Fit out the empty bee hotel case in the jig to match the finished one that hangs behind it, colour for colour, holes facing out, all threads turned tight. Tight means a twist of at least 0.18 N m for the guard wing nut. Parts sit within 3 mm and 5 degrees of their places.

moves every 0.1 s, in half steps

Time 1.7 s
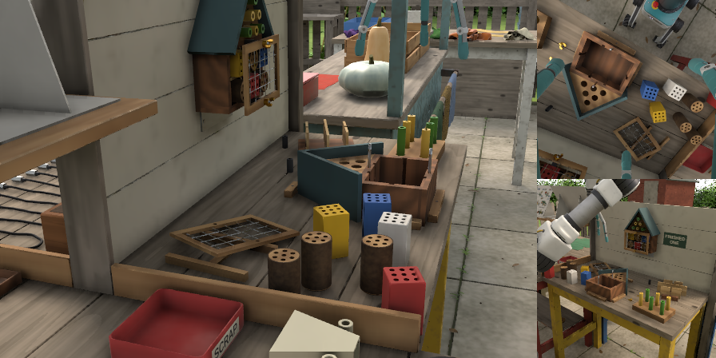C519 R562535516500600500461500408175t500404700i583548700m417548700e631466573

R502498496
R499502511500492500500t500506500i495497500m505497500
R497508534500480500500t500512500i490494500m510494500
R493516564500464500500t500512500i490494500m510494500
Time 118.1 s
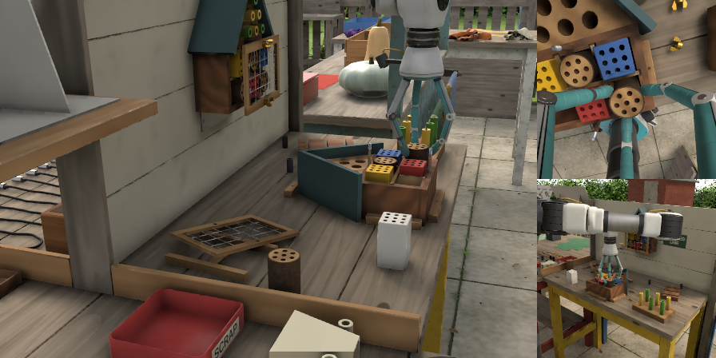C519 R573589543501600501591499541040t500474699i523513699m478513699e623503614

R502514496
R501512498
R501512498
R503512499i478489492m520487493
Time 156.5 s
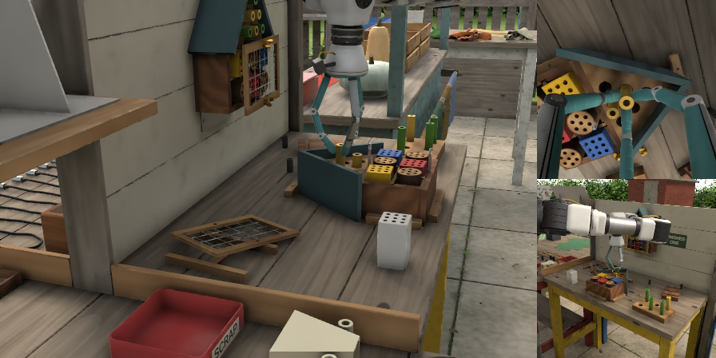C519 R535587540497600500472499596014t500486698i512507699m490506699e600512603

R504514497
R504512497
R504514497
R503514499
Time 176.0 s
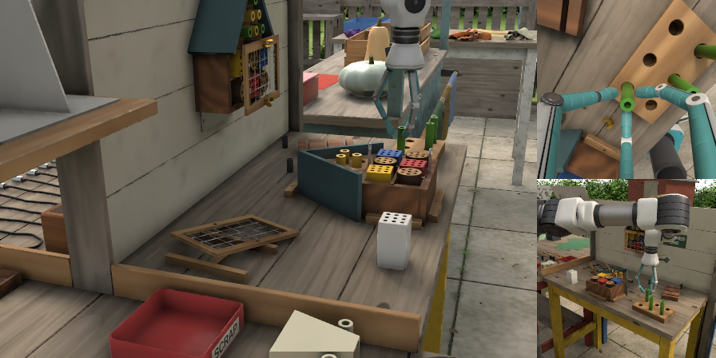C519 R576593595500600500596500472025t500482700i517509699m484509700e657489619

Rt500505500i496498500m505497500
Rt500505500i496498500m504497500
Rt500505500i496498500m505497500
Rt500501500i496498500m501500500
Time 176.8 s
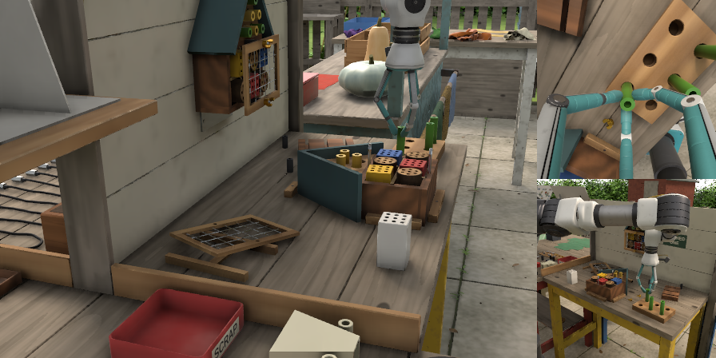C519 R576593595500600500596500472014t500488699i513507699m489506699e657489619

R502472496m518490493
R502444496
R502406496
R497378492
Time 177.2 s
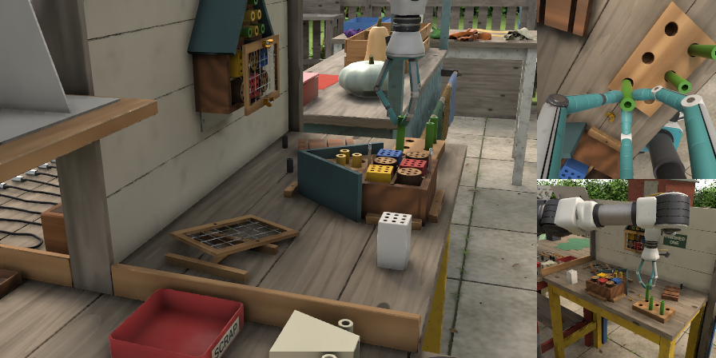C519 R576585595499600500596500472014t500488698i512507699m489506699e659488619

R480366472e502502501
R457372448500502500500e458526504
R428404420500504500500
R405438398501506498500
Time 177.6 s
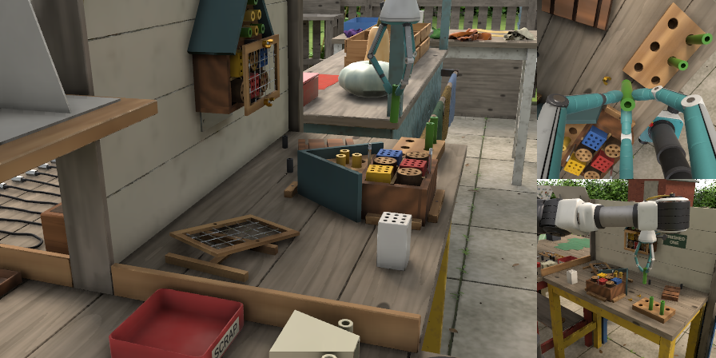C519 R569567588499600500596501471014t500488698i512507699m489506699e655490619

R392468384501506498500
R386486377501506498500
R386492375500506500500
R386496375500508500500
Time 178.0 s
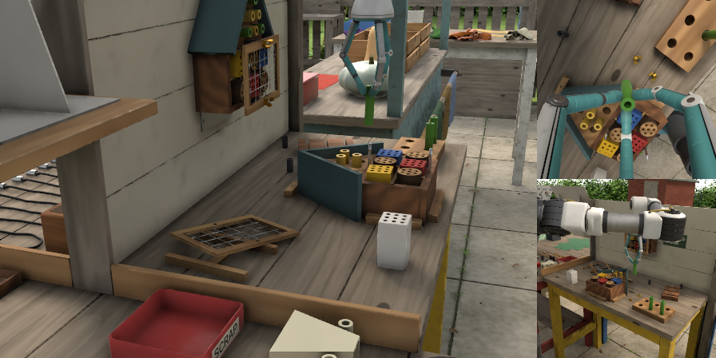C519 R551564569500600500595500468014t500488698i512507699m489506699e629502617

R386500373
R389506376501506503500
R403526390501506503500
R421546412i482491493m518491493
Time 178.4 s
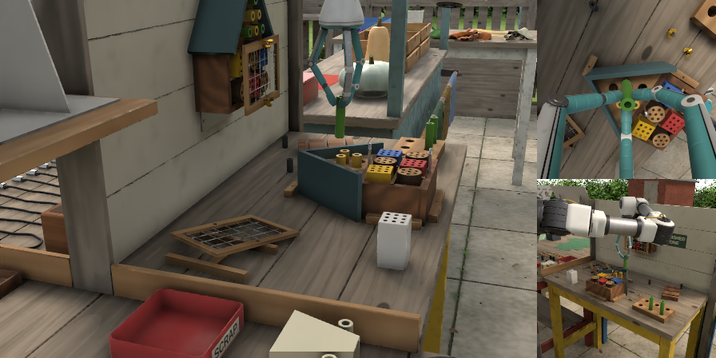C519 R534566551500600500594500465014t500488698i512507699m489506699e605511606

R452558443
R477556471
R495538488
hold
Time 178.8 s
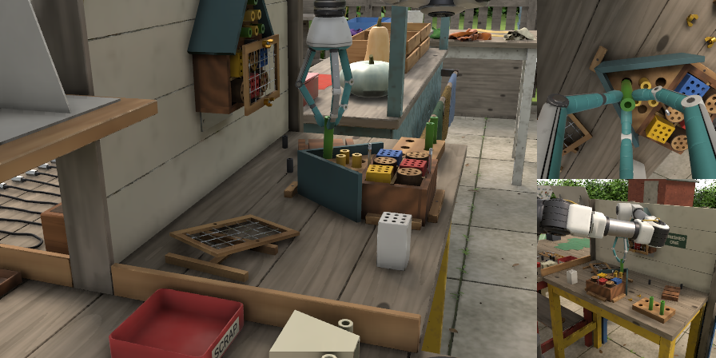C519 R529574546500600500593500464014t500488698i512508699m489506699e598516601

R503506499t500511497
hold
hold
hold
hold
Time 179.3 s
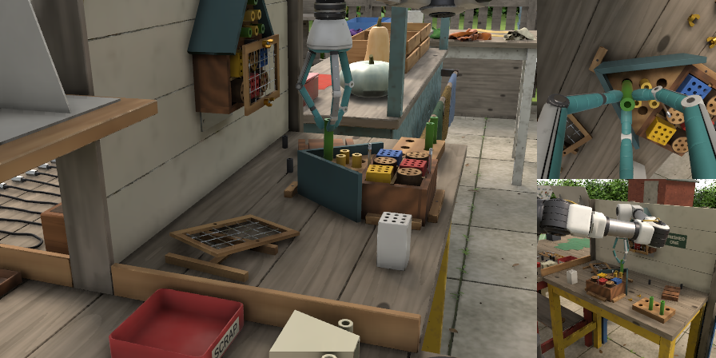C519 R529575546499600500593500464014t500488699i512508699m489506699e598516601

Rm519491492
hold
R504496497
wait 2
R502498496
R502502496501500498500
R502506496e496496498
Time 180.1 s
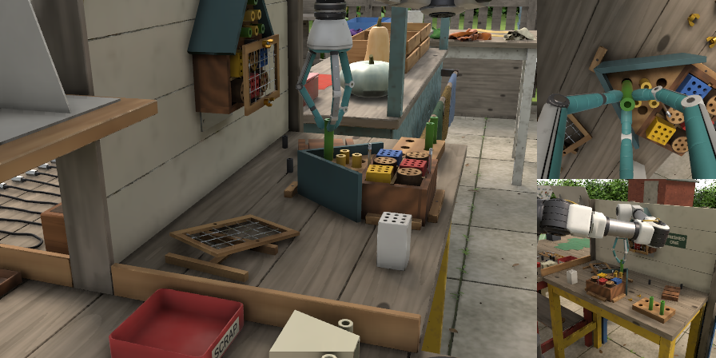C519 R529575546500600500593500464014t500488699i512508699m489506699e598516601

R502510496
R502512496
R503512499
R503512499
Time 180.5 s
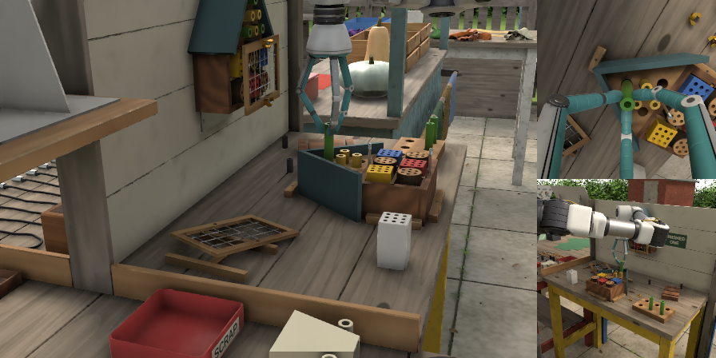C519 R529578546500600500593500464014t500488699i512508699m489506699e598516600

R503514499
R504514497
R504514497
R502514496
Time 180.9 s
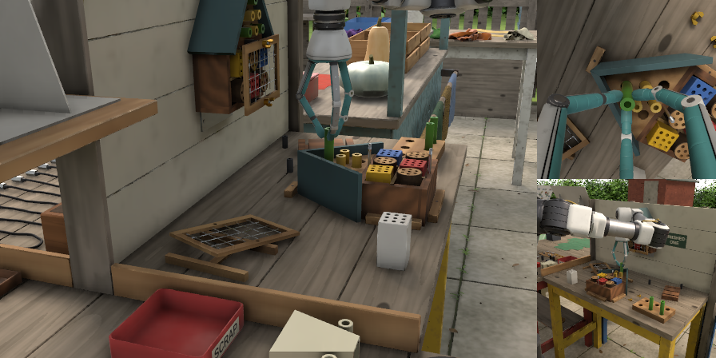C519 R529580546500600500593500464014t500488699i512508699m489506699e598516601

R501512498
R501512498
R503512499
R504514497
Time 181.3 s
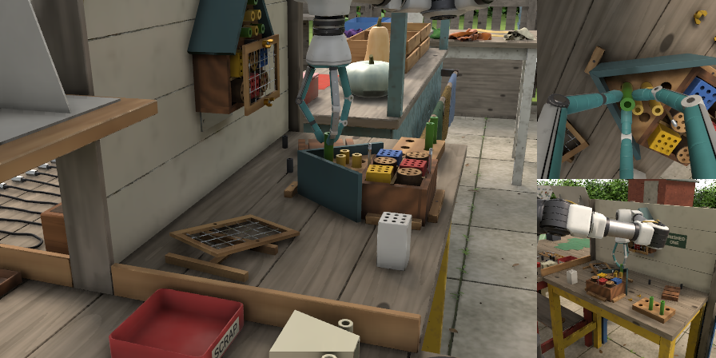C519 R529583546500600500593500464014t500488699i512508699m489506699e598517600

R504514497
R504514497
R501512498
R501512498
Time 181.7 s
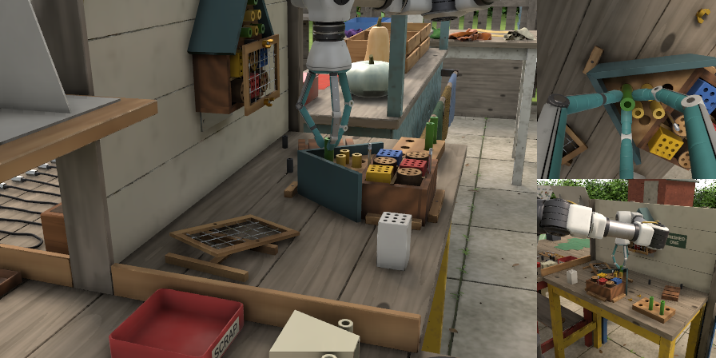C519 R529585546500600500593500464014t500488699i512508699m489506699e599518601

R501512498
R504514497
R504514497
R503512499
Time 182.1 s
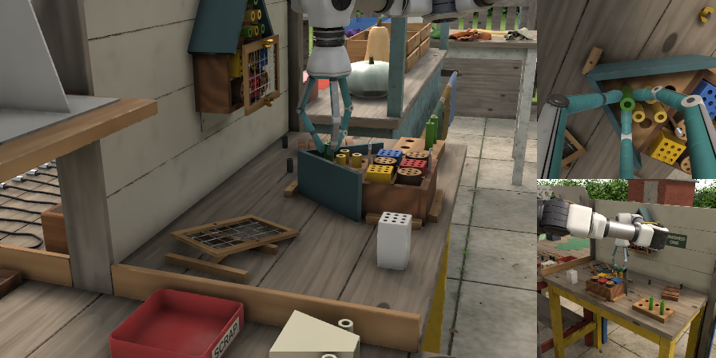C519 R529588546500600500593500464014t500488699i512508699m489506699e599519600

R501512498
R501512498
R504514497
R504514497
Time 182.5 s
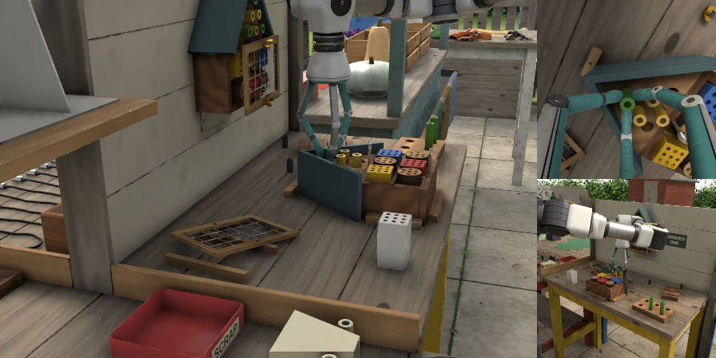C519 R529590546500600500593500464014t500488699i512508699m489506699e599520600

R504514497i482490492m520492492
R503512499
R501512498
R501510498
